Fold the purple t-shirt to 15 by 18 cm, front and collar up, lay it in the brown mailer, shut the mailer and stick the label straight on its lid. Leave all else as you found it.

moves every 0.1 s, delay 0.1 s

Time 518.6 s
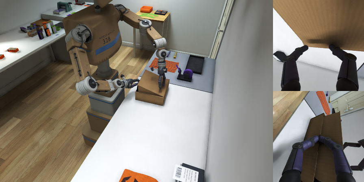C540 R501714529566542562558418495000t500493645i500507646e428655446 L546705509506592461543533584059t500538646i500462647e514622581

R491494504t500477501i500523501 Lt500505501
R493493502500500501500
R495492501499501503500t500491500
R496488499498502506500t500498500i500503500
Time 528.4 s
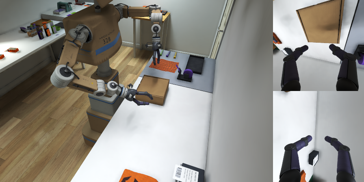C540 R517682443593537497537408488036t500473646i500526646e406626429 L535671537505592460542534584060t500539646i500462647e533605617

R508498473497504494500 L496497507
R507498475498504494500 L496497507
R506499476498504494500 L497498506
R506499480498503495500 L497498505
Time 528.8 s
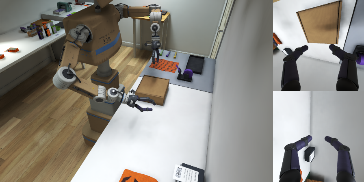C540 R521682431595528491528404489036t500473646i500526646e408629429 L534670539505592460542534584060t500539646i500462647e533605620

R504499489
R501498497499501499500
L499499502
hold
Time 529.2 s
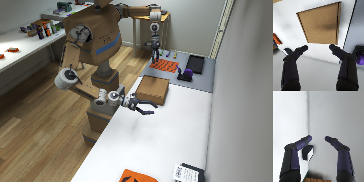C540 R522682426596525489524403490036t500473646i500526646e410631430 L534670540505592460542534584060t500539646i500462647e533605620

hold
hold
L500499501
L500500500
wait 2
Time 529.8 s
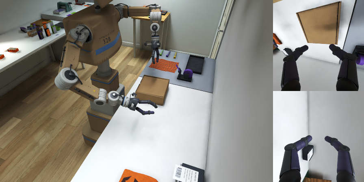C540 R522682426596525488524403490036t500473646i500526646e410631430 L534671540505592460542534584060t500539646i500462647e533605620

hold
B501497500
B503489500
B506478500
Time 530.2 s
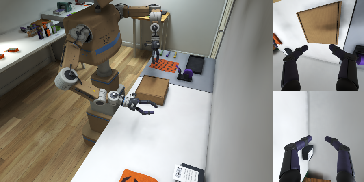C540 R522682426596525488524403491036t500473646i500526646e410631430 L534671539505592460542534584060t500539646i500462647e533605620

B510465501
B513455501
B516447500
B517441500
